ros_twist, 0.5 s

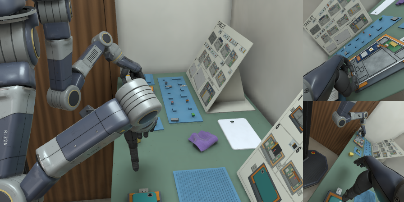R 318 -185 115, 0 9 -100, 3 100 9, 96, tips 15 -12 123, 21 106 124, 4 106 125, -13 107 122, -28 104 102. L 322 410 29, 3 0 -100, -100 -3 -3, 4, tips 18 -32 107, 19 -59 108, 6 -45 63, -10 -42 57, -22 -42 51. Base. Camera 324 -816 559, 5 90 -44, 100 -7 -3

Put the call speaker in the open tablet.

right_twist: {linear: {x: 0.000, y: 0.000, z: 0.000}, angular: {x: 0.00, y: 0.00, z: 0.00}}
right_gripper: {position: 0.096}
right_thumb: {thumb_x: 0.000, thumb_y: 0.000, thumb_z: 0.000}
right_index: {index_x: 0.000, index_y: 0.000, index_z: 0.000}
right_middle: {middle_x: 0.000, middle_y: 0.000, middle_z: 0.000}
right_ring: {ring_x: 0.000, ring_y: 0.000, ring_z: 0.000}
right_little: {little_x: 0.000, little_y: 0.000, little_z: 0.000}
left_twist: {linear: {x: -0.002, y: 0.000, z: -0.016}, angular: {x: 0.00, y: 0.00, z: 0.00}}
left_gripper: {position: 0.001}
left_thumb: {thumb_x: -0.001, thumb_y: 0.004, thumb_z: 0.002}
left_index: {index_x: -0.001, index_y: -0.003, index_z: 0.002}
left_middle: {middle_x: 0.000, middle_y: 0.001, middle_z: 0.007}
left_ring: {ring_x: -0.001, ring_y: 0.000, ring_z: 0.003}
left_little: {little_x: 0.001, little_y: 0.003, little_z: 0.005}
cmd_vel: {linear: {x: 0.000, y: 0.000}, angular: {z: 0.000}}
